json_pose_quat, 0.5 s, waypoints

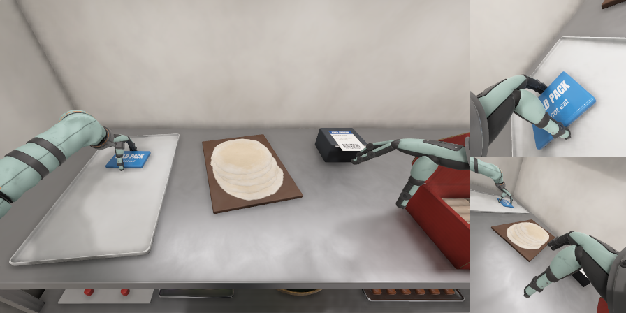R 465 -262 1032, 5 37 -93, 90 39 20, 81, tips 13 -10 103, 18 89 104, 3 90 106. L 724 363 875, 2 1 -100, -100 1 -2, 81, tips 13 9 103, 18 -86 105, 3 -86 105. Base. Head 0 24. Camera 214 0 1282, 79 0 -62, 0 -100 0
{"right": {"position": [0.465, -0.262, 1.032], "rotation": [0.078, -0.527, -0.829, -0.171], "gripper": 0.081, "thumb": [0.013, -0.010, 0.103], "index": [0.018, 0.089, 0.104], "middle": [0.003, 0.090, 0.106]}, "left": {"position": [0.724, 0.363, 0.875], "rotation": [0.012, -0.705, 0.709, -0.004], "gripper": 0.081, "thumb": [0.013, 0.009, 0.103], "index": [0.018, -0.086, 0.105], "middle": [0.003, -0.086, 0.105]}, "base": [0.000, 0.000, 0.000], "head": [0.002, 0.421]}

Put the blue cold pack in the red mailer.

{"right": {"gripper": 0.080, "thumb": [0.013, -0.010, 0.104], "index": [0.018, 0.090, 0.104], "middle": [0.003, 0.090, 0.105]}, "left": {"position": [0.725, 0.364, 0.876], "gripper": 0.065, "thumb": [0.014, -0.038, 0.103], "index": [0.017, -0.049, 0.103], "middle": [0.003, -0.070, 0.105]}}
